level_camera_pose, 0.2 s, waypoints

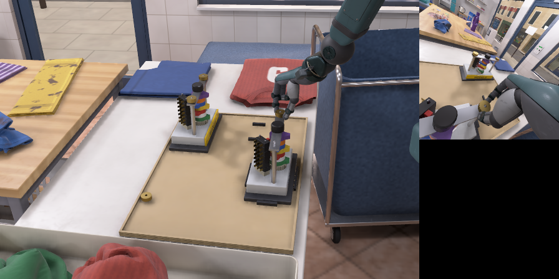R 152 640 1188, -21 97 -9, -51 -3 86, 12, tips 15 28 124, 16 64 125, 7 45 63. Base. Camera 805, -3 52 86, 100 5 0
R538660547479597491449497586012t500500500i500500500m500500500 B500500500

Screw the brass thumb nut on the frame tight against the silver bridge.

R538660547479597492448496585017t499495500i499505500m500499500
